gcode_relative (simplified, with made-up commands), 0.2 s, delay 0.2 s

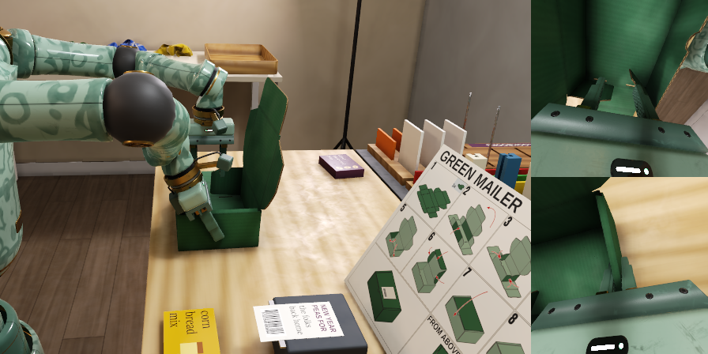R 530 -91 39, 45 -3 -89, -7 -100 0, 9. L 545 113 84, 1 1 -100, -100 9 -1, 50. Base. Camera 377 -988 542, 24 89 -39, 97 -25 4

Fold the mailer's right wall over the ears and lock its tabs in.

T1 G91 G1 X0.4 Y0.0 Z-3.1 A-0.3 B0.1 C-0.1 S8.3
